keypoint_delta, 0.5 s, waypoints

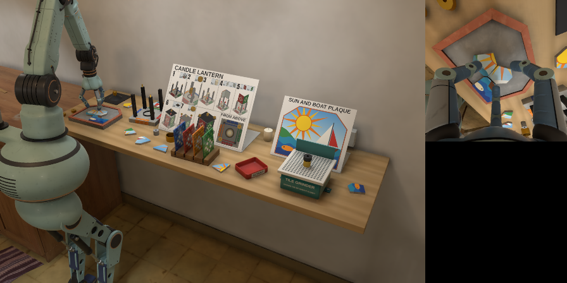R -572 785 1704, 0 100 1, 99 0 11, 59, tips 0 -37 146, 32 18 146, -33 19 147. Base. Camera 848, -1 51 86, 100 2 0

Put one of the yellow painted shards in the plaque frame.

R604499583515500471486499530t500500500i500500500m501500500 B500500500
